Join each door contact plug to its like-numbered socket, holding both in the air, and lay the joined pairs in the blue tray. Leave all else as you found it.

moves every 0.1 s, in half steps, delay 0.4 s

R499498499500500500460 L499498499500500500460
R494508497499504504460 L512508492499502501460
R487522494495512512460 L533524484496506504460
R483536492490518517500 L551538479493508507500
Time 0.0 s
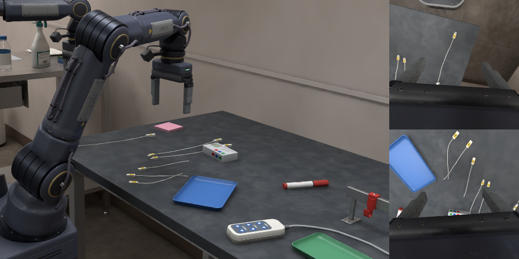C517 R488594601500600500426500567110e454537531 L414592656500600500425500566110e342535624

R477544493488522522460 L564548474493510507460
R476544491488524525460 L568550473493510507460
R474544490488524525460 L569550471492510509460
R476544491488524525460 L568550473492510509466
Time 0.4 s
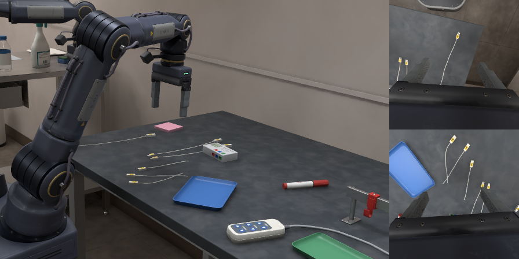C517 R487597601494600497430498571096e454538532 L419595654497600498427500569089e346535625

R474544493488524525473 L569552471492512509500
R476544494488524525500 L569552471492512509500
R474544493487524526500 L569552471492510509500
R476544494488524525500 L569552471492510509500
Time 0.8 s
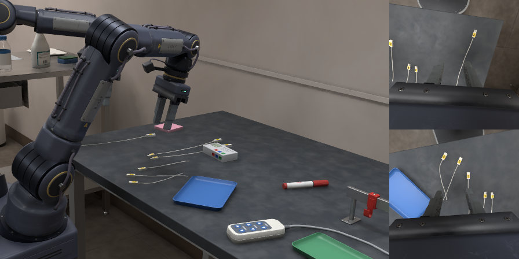C517 R482608599475596491445493583039e458540536 L434607648490599492433499574031e363539630

R474542496488524525500 L569550471492512509500
R473542494488526525500 L569552471492512509500
R476542494487524523500 L567552474493510507500
R471546493487524523500 L564550474495508506500
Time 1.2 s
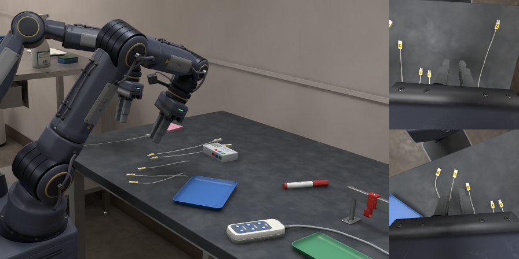C517 R477618598455588488462493592019e463543540 L450618642481597487439499579019e383548632

R464550495490522520500 L560546476495506506500
R461546492494516516500 L547540481497504503500
R461538489 L536534487
R473522491 L520520493
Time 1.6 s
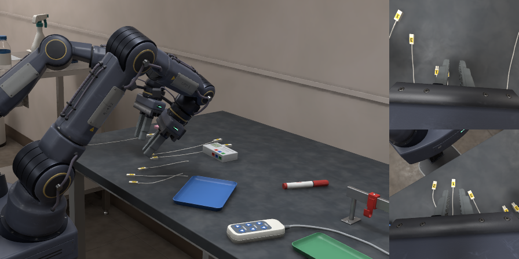C517 R471628597437577491481497598019e467546544 L465630636473595484446500584019e402563631

R484508497500500500500 L507508495
hold
hold
hold
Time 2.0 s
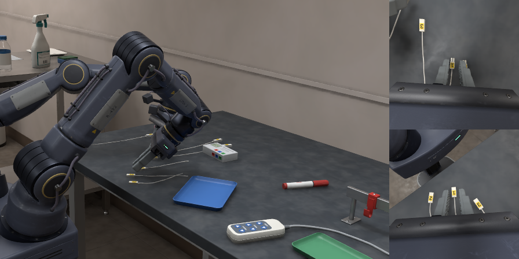C517 R464637595429571494491500600019e471549545 L476638632471594483448500586019e415579626

hold
hold
R497498500 L494498500
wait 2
R497500500 L497500500
R497508500 L497508500500498500500
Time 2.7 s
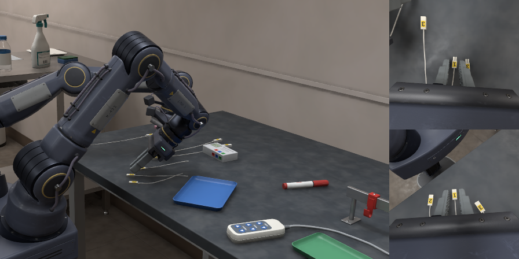C517 R463638595429570494491500600019e471549545 L476639632471594483448500586019e416581626

R496516499 L497516500
R497518497 L497516500500498500500
R499514499 L497512500
L497506500
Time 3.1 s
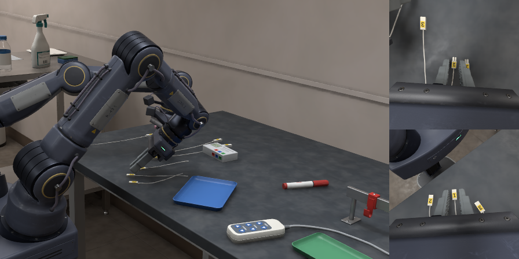C517 R463638595429570494491500600019e471549545 L476639632471594483448500586019e416581626

hold
hold
R497502500501500499481 L497500500500500500481
R497500500
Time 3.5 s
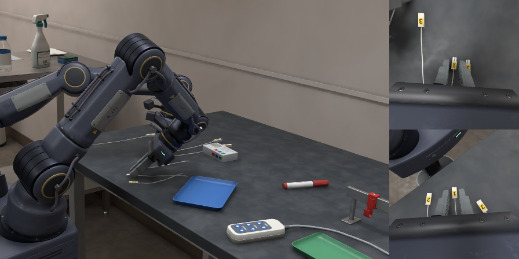C517 R463641595429570494491500600019e472550547 L476642632471594482447500585019e416581627

hold
hold
hold
hold
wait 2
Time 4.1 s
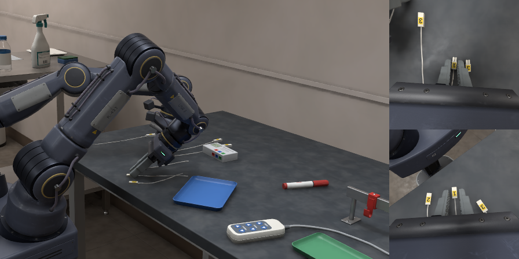C517 R463641595429570494491500600016e472550546 L476642632471594482447500585009e416582627

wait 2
R494484500 L494484497500498497500
R491454498500502500500 L491456495500496494500
R486438501500510500500 L483438492501490493500
R483446509500522500500 L476446494500478497500
R487464518500532500500 L473464500499468501500
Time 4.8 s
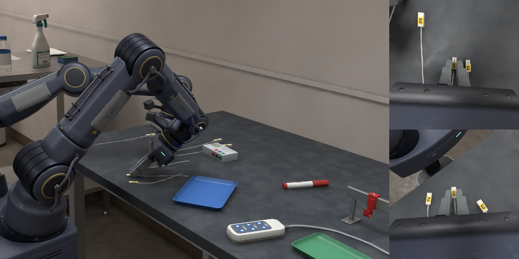C517 R463641595429571494491500600009e472550546 L476642632471594482447500585009e416582627

R490480523500536500500 L472480504499464501500
R488490525500536500500 L473488503499466501500
R488490525500536500500 L472490504499466501500
R491490524500536500500 L473492506499466501500
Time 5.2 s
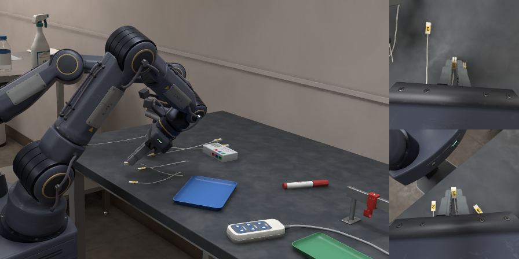C517 R461631595429571500499500600009e467545541 L473632631476595480440502580009e410572628

R493490523501536501500 L475490504499466501500
R493492523501534501500 L475490504499466501500
R493492523500534500500 L475490504499464501500
R491490524501536499500 L473492506499464501500
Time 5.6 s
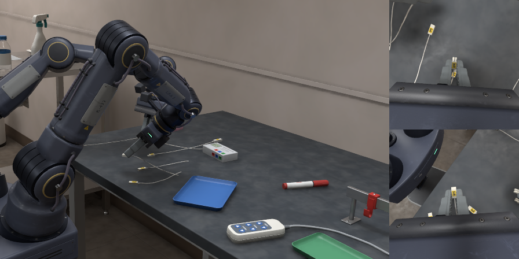C517 R459628601432571519526500596009e462542536 L468629632481595474421501561009e403564631

R493490523501536499500 L475492504500466500500
R494490522500536500500 L476490505500466500500
R494492522500536500500 L475490507500466500500
R494492522500534500500 L475492507500466500500
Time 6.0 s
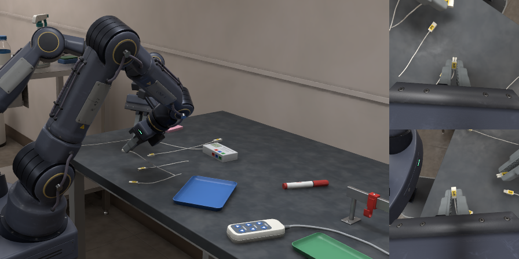C517 R458626606439570536551500586009e458540531 L463627633488594468407500537009e395557633

R494490522500534500500 L475492507500466500500
R494490522501534499500 L476490505500466500500
R495490520501534499500 L476490505500466500500
R494492522500532500500 L479492502500468500500
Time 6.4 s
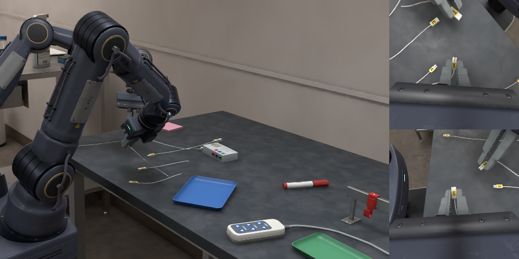C517 R457625611451570552573500569009e453537526 L457626634496594466401500511009e386551633

R493492523500530500500 L481494497500472500500
R491494527500522500500 L490494488501480501500
R489496530500512500500 L499494477501488501500
R491498524 L505498477
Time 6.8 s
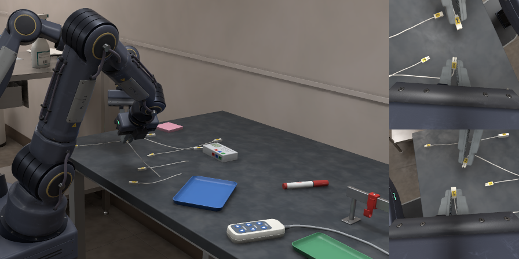C517 R456623616467570563588500547009e449536521 L452624636505594466401500485009e378546632

hold
R496498502501500499500
hold
R499498499
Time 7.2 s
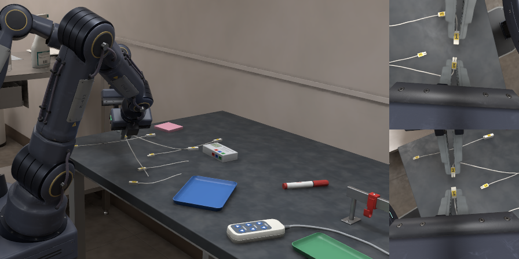C517 R454622622477570567595500532009e448535522 L450623633510594468405500469009e374542629

hold
hold
R500498497
hold
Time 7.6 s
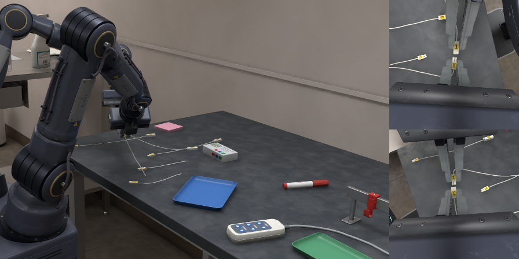C517 R454622624478570568595500531009e448535522 L451623632510594468405500469009e374542629

L497498497
hold
hold
L500498497
L503496494
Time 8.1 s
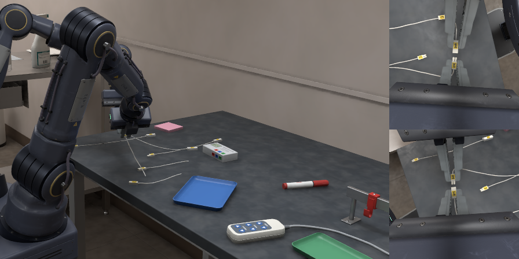C517 R454622623478570568595500532009e448535522 L451623632510594468405499469009e374542629

L502496491
L502498489
L502500486
L502500483
L502498486499500499500
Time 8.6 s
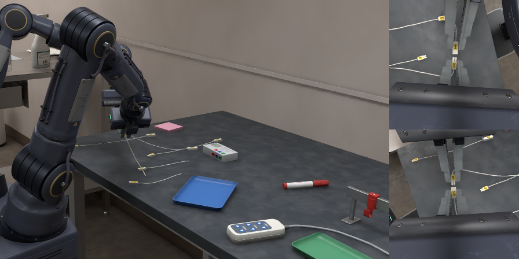C517 R454622623478570568595500532009e448535522 L451623631510594468405499469009e374542629

R497498503
hold
hold
L503500484
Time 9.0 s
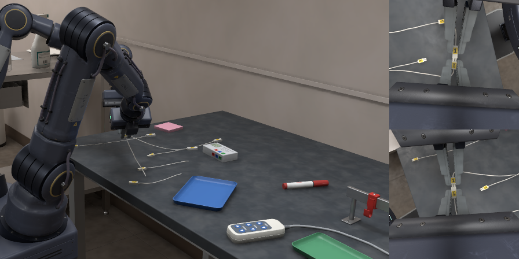C517 R454622623478571567595500531009e448535522 L452623629510594469405500469009e375542628

L506500478
L507500477
L506500478
L503500481
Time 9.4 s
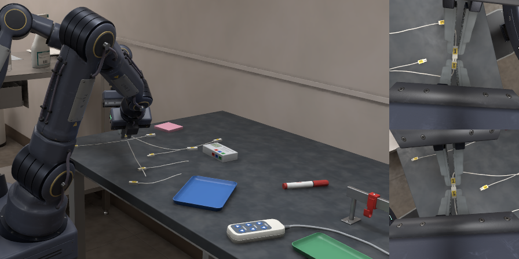C517 R454622623478571567595500532009e448535522 L452623629510594469405500468009e375542628

hold
hold
hold
L500498494
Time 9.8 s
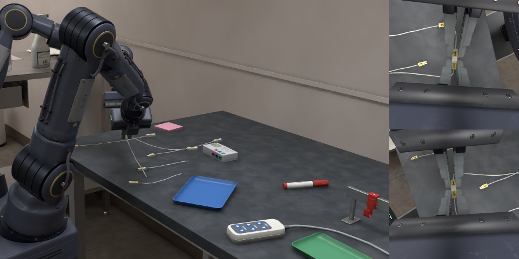C517 R455622622478571567595500531009e448535522 L453623627510595469405500468009e375542627

L494496503
L493498507
L495498509
L496498507
hold
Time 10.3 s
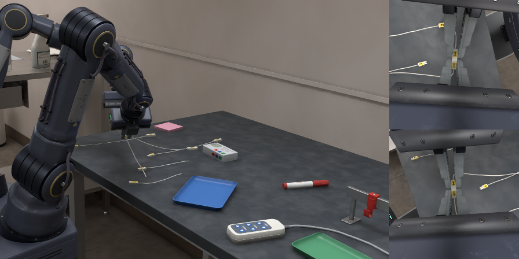C517 R454622623478571567595500531009e448535522 L453623628510594469405500468009e375542627

hold
L497500500
L499500499503500500510
hold
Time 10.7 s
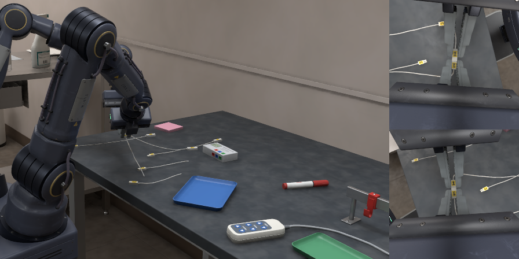C517 R454622624478570568595500532009e448535523 L452623629511594467405500469009e374542628

hold
hold
hold
hold
R501498496500498500500 L497496500
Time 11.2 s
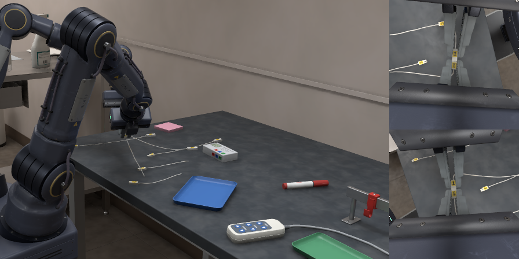C517 R454622623478570568595500532009e448535523 L452623629511594468405500469009e374542628

R515502481500490500500 L492482517
R532504464500480500500 L488468537500502500500
R546506452500472500500 L489464544497510500500
R555508445500468500500 L498468541497520500500
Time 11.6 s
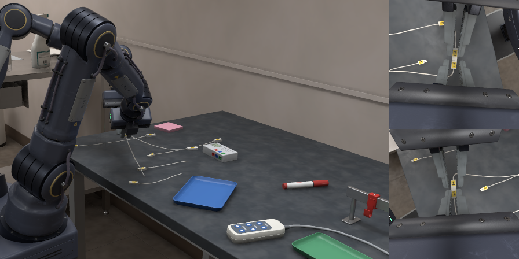C517 R454622623478570567595500532009e448535522 L452623629511594468405500469019e374542628

R558508442500466500500 L508484524500526500500
R558508439499464501500 L516500506500530500500
R558508436499464501500 L518506498500532500500
R558508439500464500500 L518508498500532500500
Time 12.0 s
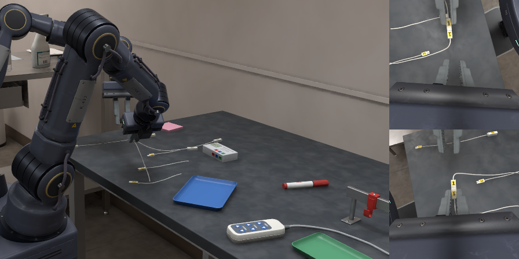C517 R462623615467570563588500547009e450536522 L451616637509594467404500474019e373542630

R557508441499466499500 L518506498499530501500
R558508439499466499500 L520506499499530501500
R558508439500466500500 L518508498499530499500
R559508438500464500500 L517508499499530499500
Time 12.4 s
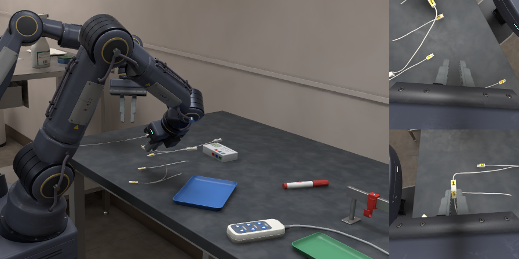C517 R476625602451570552573500569009e457539526 L455616638501594465400500497019e380547633

R557508441499464499500 L517506499500530500500
R558510439499466499500 L518506498500530500500
R561516436500466500500 L520506499500532500500
R559522441500468500500 L518508501499530501500
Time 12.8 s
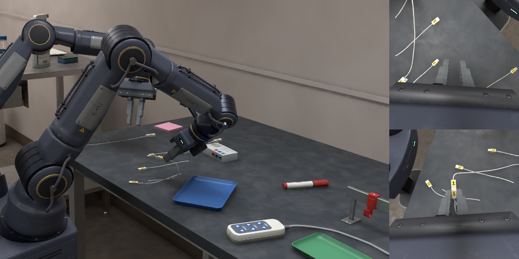C517 R489627588439570538552500585009e466544530 L459618638492593465402500520019e389553634

R549534452500478500500 L517508499499528501500
R534544466499488499500 L513506498499524499500
R520542478499494499500 L508502500499520499500
R511530488499498499510 L507502501500516500500
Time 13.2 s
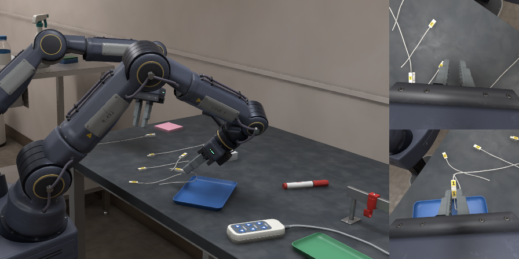C517 R503630574432570521529499596009e476552534 L464620638484593468409499542019e397560634

R504514496
hold
hold
hold
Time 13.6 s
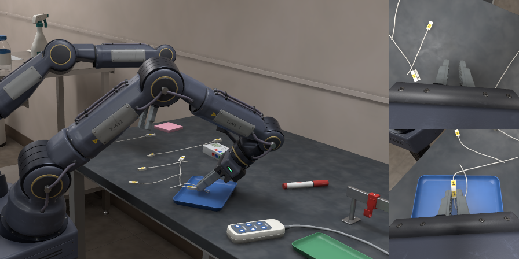C517 R510638568430570514520500598009e484561537 L467621638479593470418500557019e404567633

hold
hold
hold
R496498502
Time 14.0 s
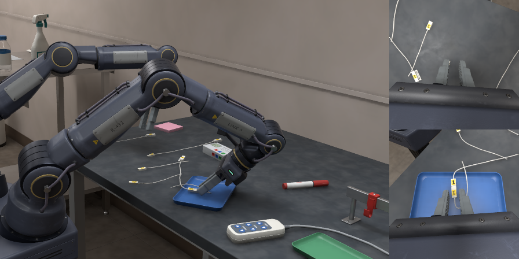C517 R511640567430570514520500598019e485562537 L468621638478593471419499559019e405568632

R493498502
hold
R497498500
hold
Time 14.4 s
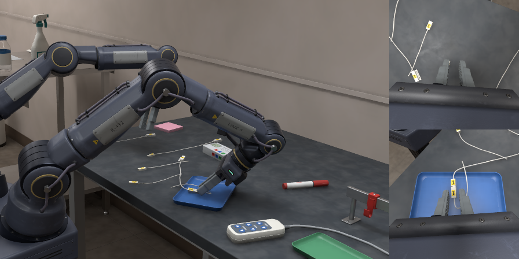C517 R511640567430570514520500598019e485562537 L468621638478593471419499559019e405568632

hold
hold
hold
R490466499501498499500 L499506499500504497500
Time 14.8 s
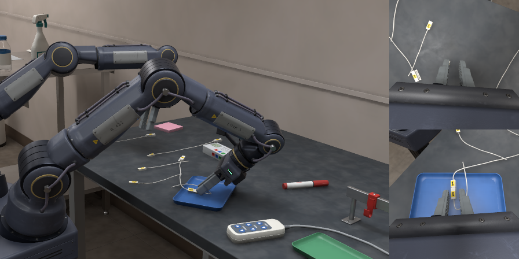C517 R510640568430570514520500598019e485562537 L468621638478593471419499559019e405568632

R482438499503494497500 L500512500501508496500
R464440516501482496500 L499516501500510497500
R448458536499470499500 L501520501501512499500
R443478548500464500500 L504524501500512500500
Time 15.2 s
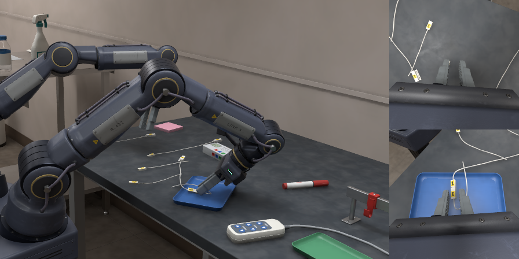C517 R510639568430570514520500598019e485562537 L468622638478593471419500559019e405568632

R446490548500464500500 L503522500500514500500
R444494549501464499500 L503526500500514500500
R446494548500464497500 L504526501500512500500
R446494551500464497500 L506526500500510500500
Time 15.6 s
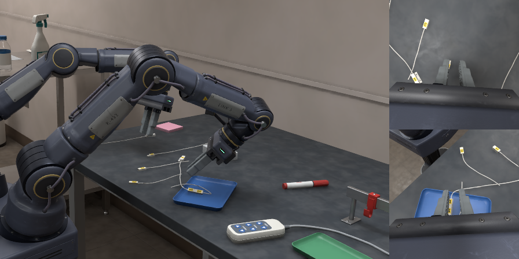C517 R502628573430572503504499600019e479555537 L468626639477594473425501566019e406569632

R447496549501464499500 L506524500500510500500
R450496546500466500500 L506524500
R454494542500468500500 L506522500500504500500
R462494533500474500500 L506518500499502501500
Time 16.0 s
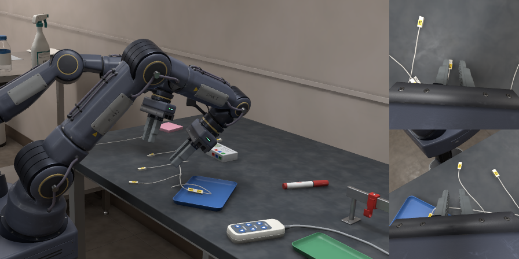C517 R490627584433573484476499597019e476553544 L470632639474593475431500573019e409573632

R473496524499482501500 L503512500
R485498513 L501506499
R494498503500498500500 L499500499500500500500
hold
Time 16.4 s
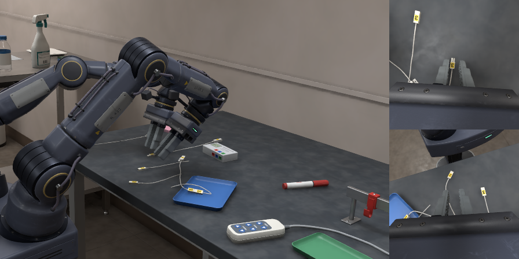C517 R480626593440573468452499588019e473553553 L472637639472593476435500576019e412578631

hold
L497508500500504500500
L497516500500506500500
L497516500
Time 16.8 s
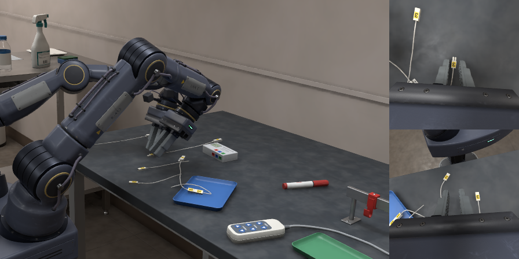C517 R478626596441572463447500585019e472554556 L473638639472593476435500576019e414581631

L497512500
hold
hold
hold
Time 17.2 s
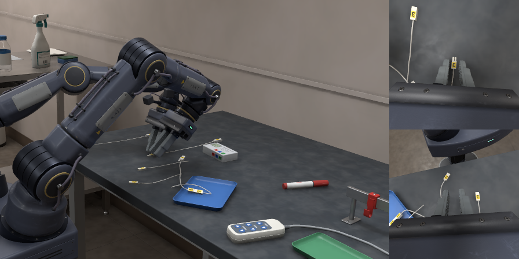C517 R478626596441572463447500585019e472554556 L473641639471593476437500578019e414582631

L496498499500500500481
hold
hold
L499498499
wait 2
R493502505 L494484497500500497500
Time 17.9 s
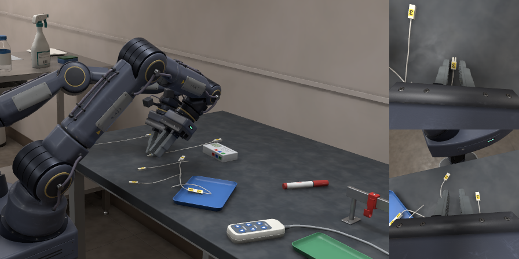C517 R478626596441572464447500585019e472554556 L473642639471593476437500578019e414582631

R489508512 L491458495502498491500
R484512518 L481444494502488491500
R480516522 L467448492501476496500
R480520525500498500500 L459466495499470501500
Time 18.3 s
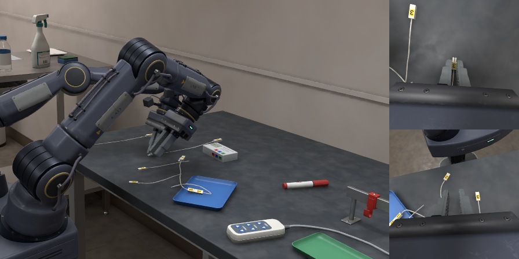C517 R478626596441572464447500585019e472554556 L473642639471593476437500578009e414582631

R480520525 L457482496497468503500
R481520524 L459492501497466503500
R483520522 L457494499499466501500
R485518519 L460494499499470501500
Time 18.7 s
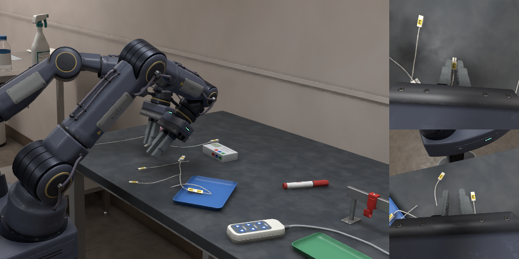C517 R475629599441572463447500585019e472555559 L469632637477594475430502572010e407570632

R487514515 L463494499499472501500
R488514513 L469496499499474501500
R489512512 L476496500500480503500
R493508507 L484496499499488501500
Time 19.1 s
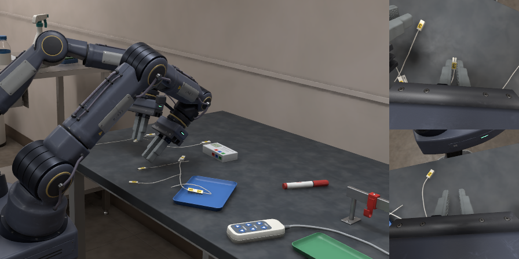C517 R472634605441572463446500584019e473558564 L460630637483593469414501551009e396559635

R496502502 L491498498499496501500
hold
hold
hold
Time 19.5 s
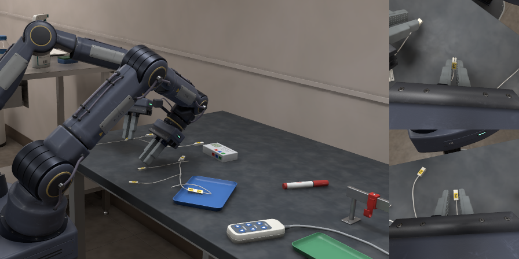C517 R469637608441572463446500584019e473560567 L454629637488593465406500534009e389554635

hold
hold
hold
R499500499
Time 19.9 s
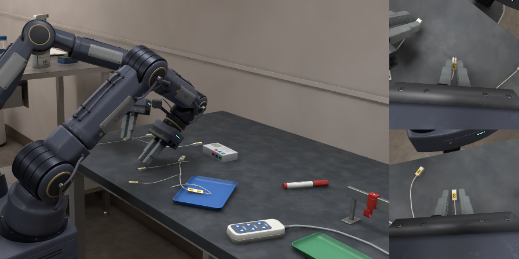C517 R469637608441572463446500584019e473560567 L453629637488593465405500533009e388553635

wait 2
R499498499 L497498500
R499500499
R499508499
R499516499
R499516499
R499510499
R497504500
hold
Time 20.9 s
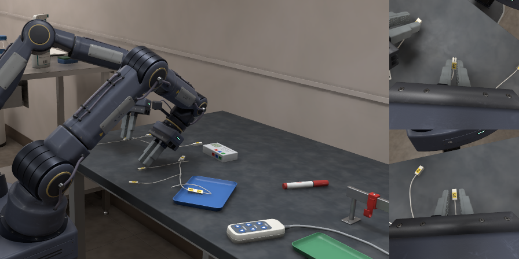C517 R469639608441572463446500584019e473560567 L453629637488593465405500533009e388553635

hold
hold
R499500499500500500481
hold
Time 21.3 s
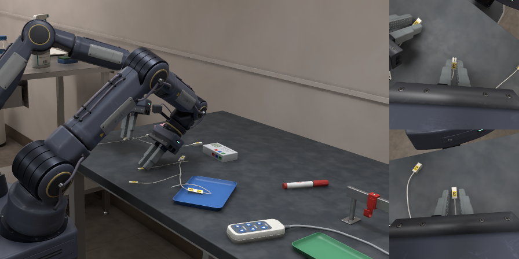C517 R469641608441572463446500584019e473561568 L453629637488593465405500533009e388553635

R499498499
hold
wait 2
R496482496 L500498494500494500500
R492450490500502500500 L502496486500484500500
